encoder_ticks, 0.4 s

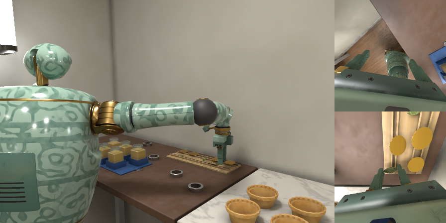R joints 69 99 -70 84 125 -95 -50, 339 -657 52, 0 0 -100, 90 -44 0, 37. L joints 92 48 -65 107 144 -140 113, 481 236 154, 0 -1 -100, 0 -100 1, 110. Torso joints 270. Base. Camera -772 -491 435, 99 7 -14, 6 -100 -2
2835,3177,1254,3002,3466,963,1477,37,3095,2590,1306,3271,3689,453,3331,110,270,0,0,2048

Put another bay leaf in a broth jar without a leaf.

2896,3202,1265,3244,3475,888,1560,37,3092,2590,1307,3271,3686,454,3330,110,271,0,0,2048
